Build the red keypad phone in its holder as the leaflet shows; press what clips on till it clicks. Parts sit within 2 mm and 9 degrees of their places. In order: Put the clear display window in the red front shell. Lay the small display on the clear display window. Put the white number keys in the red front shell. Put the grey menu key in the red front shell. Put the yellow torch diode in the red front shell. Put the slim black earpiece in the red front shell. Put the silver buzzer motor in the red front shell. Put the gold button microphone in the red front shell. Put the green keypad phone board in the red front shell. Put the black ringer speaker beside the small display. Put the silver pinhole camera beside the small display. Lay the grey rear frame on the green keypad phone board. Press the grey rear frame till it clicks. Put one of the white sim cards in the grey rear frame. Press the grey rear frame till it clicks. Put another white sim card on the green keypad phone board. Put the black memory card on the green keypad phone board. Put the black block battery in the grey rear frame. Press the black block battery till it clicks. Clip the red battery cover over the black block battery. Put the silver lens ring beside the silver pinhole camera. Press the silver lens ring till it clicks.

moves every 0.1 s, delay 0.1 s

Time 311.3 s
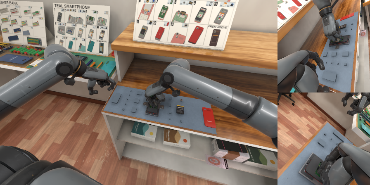C546 R518620345517599496404517523000t524544580i523546623m506544575r487540567e591567275 L458602348499600499414499448025t517482608i527425609m506456575r487460567e382575271

R500498500i500503501
R500496500i500502501
R500492500i500499500
R500491500500504501500
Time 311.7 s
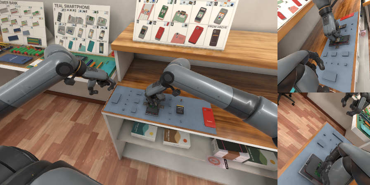C546 R518618345516599496404517523000t524544580i524548624m506544575r487540567e591566275 L458602348499600499414499448025t517482608i527425609m506456575r487460567e382575271

R501492501501511503500
R502494501502516505500i500499500
R502494501503517506500
R501495502503517506500
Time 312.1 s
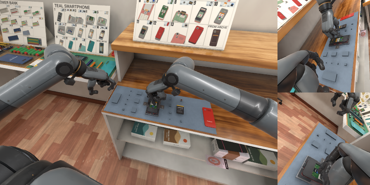C546 R518615345509599496410510543000t524544580i524548624m506544575r487540567e596567272 L458602348499600499414499448025t517482608i527425609m506456575r487460567e382575271

R501495502503517505500
R501494501503517505500
R502495501503517505500i500499500
R501496501502514504500e507502493
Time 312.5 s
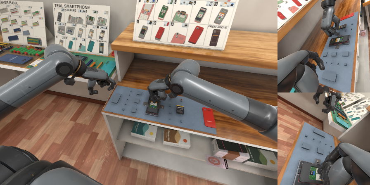C546 R519613346501600499424502565000t524544580i524548624m506544575r487540567e600569268 L458602348499600499414499448025t517482608i527425609m506456575r487460567e382575271

R500498500
Ri500499500
hold
hold
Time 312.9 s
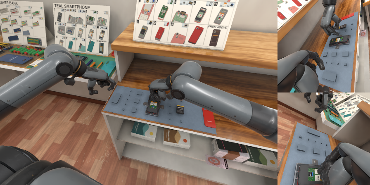C546 R518612346499600500427500569000t524544580i523547624m506544575r487540567e601569267 L458602348499600499414499448025t517482608i527425609m506456575r487460567e382575271

hold
Rt500500502i500503501
Rt499498517i502515504
Rt496480538i503536505
Rt494457540i504546501
Rt495447524i504542496
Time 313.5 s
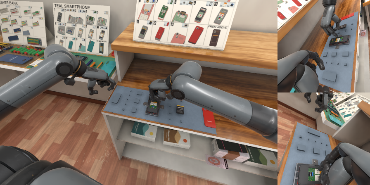C546 R518613346500600500427500569004t521536608i526571629m506544575r487540567e601569267 L458602348499600499414499448025t517482608i527425609m506456575r487460567e382575271

Rt497460506
Rt499482498
Rt499493498
Rt500497499
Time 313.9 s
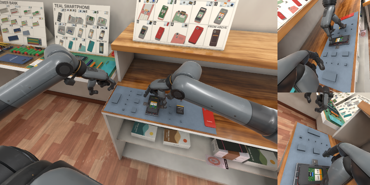C546 R518612346500600500427500569068t517490623i529605624m506544575r487540567e601569267 L458602348499600499414499448025t517482608i527425609m506456575r487460567e382575271

Rt500508501i500494501
Rt500511501i499488501
Rt500510501i499489501
Rt500509499i499489496
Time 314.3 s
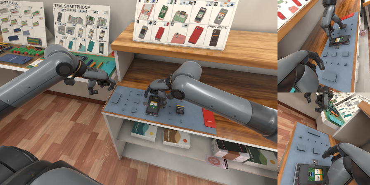C546 R518612346500600500427500569054t517498623i528594625m506544575r487540567e601569267 L458602348499600499414499448025t517482608i527425609m506456575r487460567e382575271

Rt500510493i499489490
Rt500513488i499489489
Rt500513496i499494500m500500499r500500499
Rt500499499i500500498m500499500r500500499
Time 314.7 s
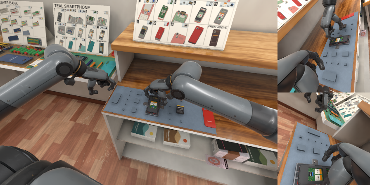C546 R518612346500600500427500569033t517513615i527581616m506544575r487540567e601569267 L458602348499600499414499448025t517482608i527425609m506456575r487460567e382575271

Rt500500496i500499497m500499500r500501500
Rt500506498i499491496m500500499r500500499
Rt500498499i500501498m500501500r500500501
Rt500500499i500500499
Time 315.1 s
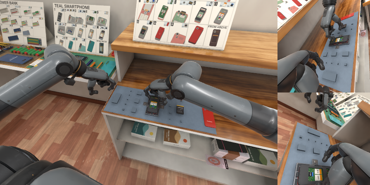C546 R518612346500600500427500569028t517515614i526576614m506544574r487540566e601569267 L458602348499600499414499448025t517482608i527425609m506456575r487460567e382575271

Rt501507498i500494497m500500498r500500499
Rt500499497i500501498m500500501r500499500
Rt500501499i500499499m500499500r500500499
Rt500505499i500495498m500500498r500500498
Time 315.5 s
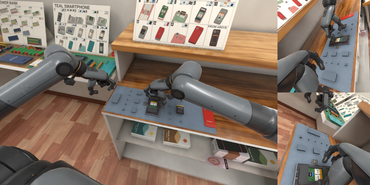C546 R518612346500600500427500569028t517515612i527577612m506544575r487540566e601569267 L458602348499600499414499448025t517482608i527425609m506456575r487460567e382575271

Rt500497498i501503500m500500501r500500501
Rm500500501r500500501
hold
hold
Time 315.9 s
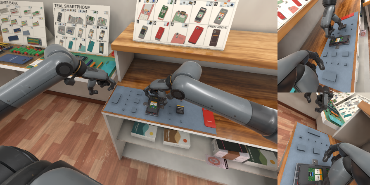C546 R518612346500600500427500569031t517513610i527579612m506544575r487540566e601569267 L458602348499600499414499448025t517482608i527425609m506456575r487460567e382575271

R512500498501496500500t500504497i500496497
R524500497501492500500
R536503495500488500500t500505498
R543506494500486500500t500504500i500496500
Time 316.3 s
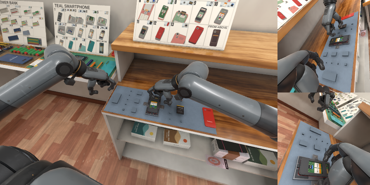C546 R527613345500600501420499561026t518517607i527575609m506544575r487540566e606568263 L458602348499600499414499448025t517482608i527425609m506456575r487460567e382575271

R546511493500485500500t500504500i500496499m500500499
R544513494499484500500t500501500i500498500m500501500
R538515495499486500500t500502499i500497499
R529514496500490500500t500507498i499492497m500500498r500500497
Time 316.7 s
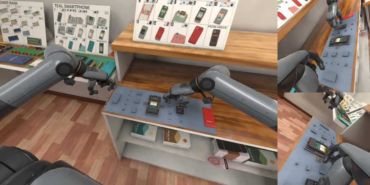C546 R546618343499600501409499542021t518520607i526572609m506544575r487540566e611569256 L458602348499600499414499448025t517482608i527425609m506456575r487460567e382575271

R516511497500495500500t500501500i500499500m500499500r500501500
R506507499t499498501i500503502m500500501r500500501
Rt500496501
Ri500502501m500500501
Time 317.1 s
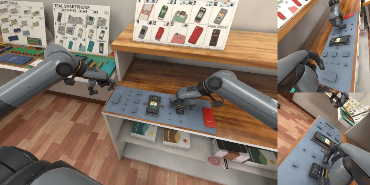C546 R550622342499600501407499537020t517521608i526572609m506544575r487540567e612571254 L458602348499600499414499448025t517482608i527425609m506456575r487460567e382575271

hold
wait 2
R499504500500499500500
R499508500
R500509500
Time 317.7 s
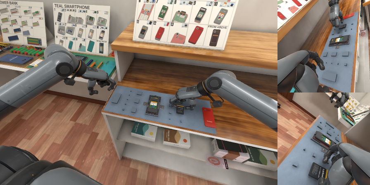C546 R550623342499600501407499537021t518520607i526572609m506544575r487540567e611572255 L458602348499600499414499448025t517482608i527425609m506456575r487460567e382575271

R500505500
R500502500
hold
Rt500503500i500497499
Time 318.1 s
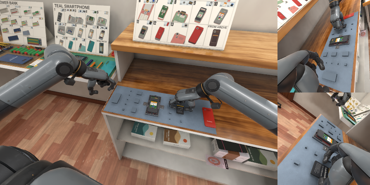C546 R550625342499600501407499537021t518520607i526572609m506544575r487540567e611572255 L458602348499600499414499448025t517482608i527425609m506456575r487460567e382575271

Rt500505500i500495499
Ri500495500
Ri500495500
Rt500498500i500499500
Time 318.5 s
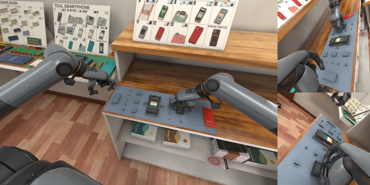C546 R550625342499600501407499537015t517523608i526568609m506544575r487540567e611572255 L458602348499600499414499448025t517482608i527425609m506456575r487460567e382575271

Rt500500499i500498499m500500498r500500499
Rt501503499i500497498m500500497r500500497
Rt500505499i499495498m500500497
Rm500500497r500500497
Rm500500497r500500497
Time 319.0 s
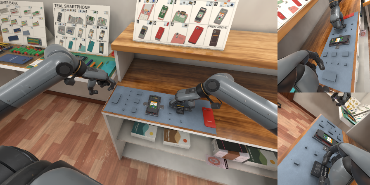C546 R550625342499600501407499537015t517523608i526567609m506544572r487540564e611572255 L458602348499600499414499448025t517482608i527425609m506456575r487460567e382575271

Rm500500497r500500497
Rm500500497r500500497
R500497500
R500493500m500500497r500501497
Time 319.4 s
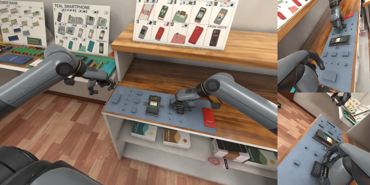C546 R550625342499600501407499537015t517523608i526567609m506544569r487540560e611572255 L458602348499600499414499448025t517482608i527425609m506456575r487460567e382575271

R500490500
R498490500t501504498m500500497r500501498
R488490502e497494507
R476489505500501499500m500501498r500501499e493493513
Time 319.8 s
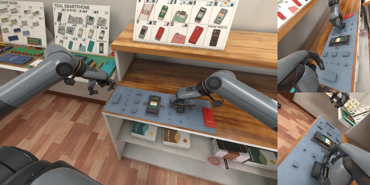C546 R549621342499600501407499537015t517524608i526567609m506544565r487541558e611570256 L458602348499600499414499448025t517482608i527425609m506456575r487460567e382575271

R464491508e487495519
R456494509
R453497509500501499500
R454500509
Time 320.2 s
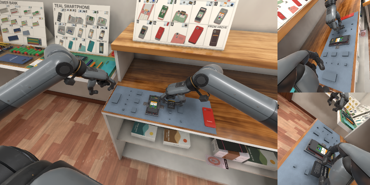C546 R533618345500600500407500538016t517524608i526567609m506545564r487542557e603569265 L458602348499600499414499448025t517482608i527425609m506456575r487460567e382575271

R460504508
R469505506501500500500
R484506503
R495505501
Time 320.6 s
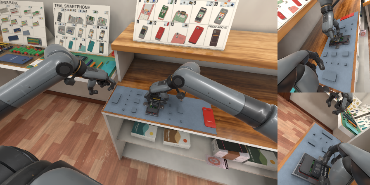C546 R518619348501600500408501538016t517524608i526567609m506545564r487542557e596570271 L458602348499600499414499448025t517482608i527425609m506456575r487460567e382575271

hold
hold
hold
hold
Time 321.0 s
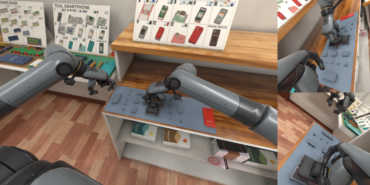C546 R517620349501600501408501538016t517524608i526567609m506545564r487542557e595571271 L458602348499600499414499448025t517482608i527425609m506456575r487460567e382575271

hold
R501503500
R501506500499500500500
R500506500
R500504500
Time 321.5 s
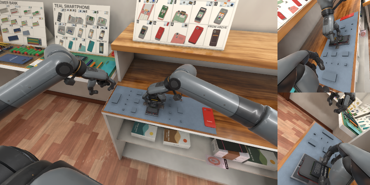C546 R517622349501600500408501538016t517524608i526567609m506545564r487542557e595572271 L458602348499600499414499448025t517482608i527425609m506456575r487460567e382575271

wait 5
Rt501502499i500497499
Rt500499500i500499500
Ri500501500
Rt500498500i500502500
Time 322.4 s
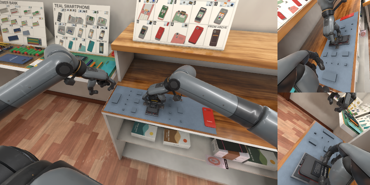C546 R517622349501600500408501538016t517523608i526567609m506545564r487542557e595572271 L458602348499600499414499448025t517482608i527425609m506456575r487460567e382575271

Rt500498500i500503500
Rt500499500i500503500m500499505r500499504
Rm500499507r500499505
Rr500499505
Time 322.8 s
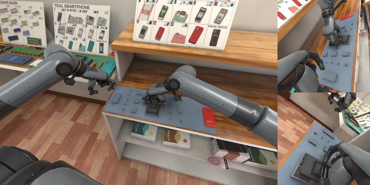C546 R517623349501600500408501538019t517521608i526570609m506544566r487542559e595572271 L458602348499600499414499448025t517482608i527425609m506456575r487460567e382575271

R500499500
R500497499
R500496499m500500501r500500501
Rm500500502r500499503
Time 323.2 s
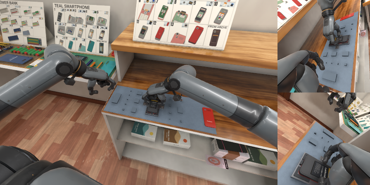C546 R517622348501600500408501538019t517521608i526571609m506544571r487541563e595572271 L458602348499600499414499448025t517482608i527425609m506456575r487460567e382575271

R500499499501499501500t500505500i499495500m500500504r500499504
hold
R500500499500499501500i499495500
R500500499i500495500
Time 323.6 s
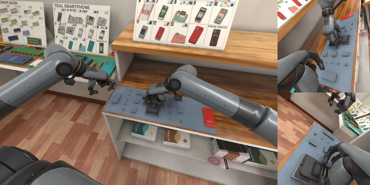C546 R517621348500600501407500537013t517525608i526567609m506544575r487540567e596572271 L458602348499600499414499448025t517482608i527425609m506456575r487460567e382575271

R500501499t500501500i500497500
R500502500t500502500
R500505500t500503500
R500507500t500501499i500497499m500500499r500500499
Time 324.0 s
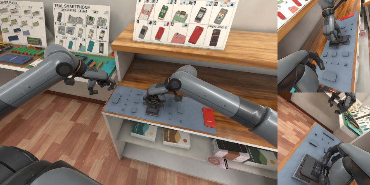C546 R517622348500600500407500537009t517528608i525563609m506544575r487540567e596572271 L458602348499600499414499448025t517482608i527425609m506456575r487460567e382575271

R500509499t501504498i500494497m500500497r500500497
R500512499t501507497i499491496
R501513499i500494498m500500497r500500497
R501512500t501504500i500498500m500500497r500500497e500500500
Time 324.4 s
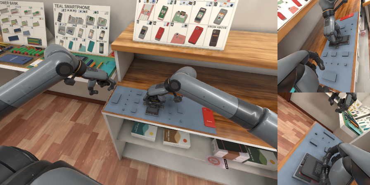C546 R517624349500600501407499537002t518531605i525556605m506544572r487540564e595573271 L458602348499600499414499448025t517482608i527425609m506456575r487460567e382575271

R500511500t500501502i500502502m500500497r500500497e500500500
Rt499499503i500504503m500500497r500500497
R500511500i500505503m500500497r500500497
Rr500501498
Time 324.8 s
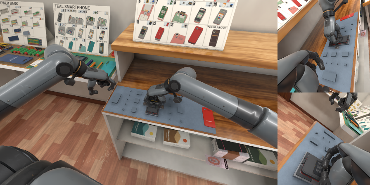C546 R517624349500600501407499537000t518533604i525555605m506544568r487540560e595572271 L458602348499600499414499448025t517482608i527425609m506456575r487460567e382575272

Rt499497504i500506504r500501500
R499508500m500500501r500501502
R499502500t499496504i500507504m500500504r500500504
R500497500t499495503i500508503m500500506r500500506
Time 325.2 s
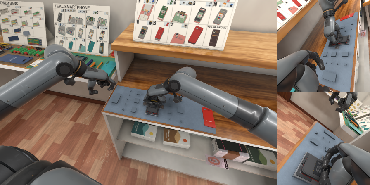C546 R517623348500600500407500537001t518533605i525558606m506544568r487541561e595572271 L458602348499600499414499448025t517482608i527425609m506456575r487460567e382575271

R500494500i501506502m500500506r500499505
R500493500t500496501i501504501m500500504r500499504
hold
Rt500499500m500500501r500500501
